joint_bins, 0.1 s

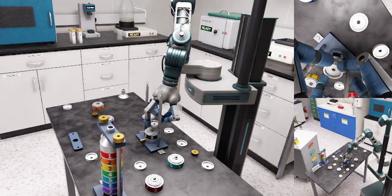R joints 5 -81 28 108 10 37 -44, 372 367 84, 16 7 -98, -40 92 0, 47, tips 0 -33 128, -3 0 148, 0 33 127, -58 0 159. Torso joints 579. Base. Camera 539 1201 573, -11 -90 -42, -99 11 4

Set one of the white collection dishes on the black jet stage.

127 130 130 125 128 129 127 74 128 128 128 128 128 128 128 128 128 128 128 128 128 128 128 128
